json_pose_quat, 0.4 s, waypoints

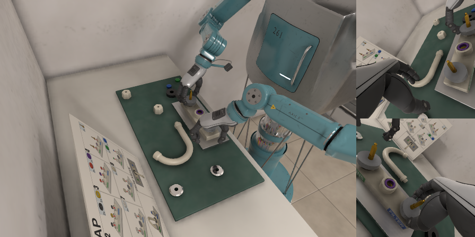R 379 -142 866, 0 0 -100, 99 17 0, 38, tips 8 20 124, 24 74 126, 7 72 125. L 430 86 893, 0 0 -100, -86 51 0, 55, tips 15 -12 125, 24 -81 126, 6 -81 125. Base. Camera 754 497 1480, -33 -64 -70, -90 43 3
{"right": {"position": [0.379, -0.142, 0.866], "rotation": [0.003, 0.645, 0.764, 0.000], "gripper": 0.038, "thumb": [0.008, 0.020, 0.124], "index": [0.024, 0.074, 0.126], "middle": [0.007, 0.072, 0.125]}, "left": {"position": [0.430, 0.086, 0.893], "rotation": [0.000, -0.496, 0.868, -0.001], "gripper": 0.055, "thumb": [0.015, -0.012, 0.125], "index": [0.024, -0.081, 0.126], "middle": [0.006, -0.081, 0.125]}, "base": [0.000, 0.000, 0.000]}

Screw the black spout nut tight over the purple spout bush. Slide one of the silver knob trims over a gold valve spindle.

{"right": {"position": [0.378, -0.139, 0.866], "rotation": [0.001, 0.646, 0.763, 0.000], "gripper": 0.023, "thumb": [0.026, 0.047, 0.117], "index": [0.022, 0.060, 0.123], "middle": [0.005, 0.062, 0.122]}, "left": {"position": [0.430, 0.088, 0.893], "gripper": 0.056, "thumb": [0.015, -0.007, 0.126], "index": [0.022, -0.088, 0.127], "middle": [0.005, -0.070, 0.120]}}
